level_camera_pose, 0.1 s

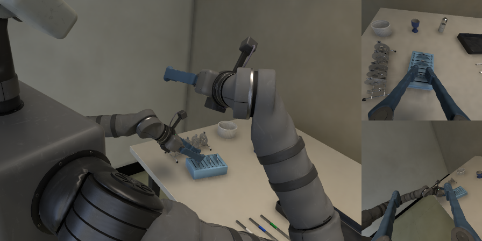R 53 268 708, -31 29 90, 92 34 21, 124. L 107 656 993, 74 61 26, 33 0 -94, 20. Camera 732, 3 46 89, 100 -7 0
R513567427469529590592534521124 L527664498574561526533500406020

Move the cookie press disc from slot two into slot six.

L527664498574561526533501406000
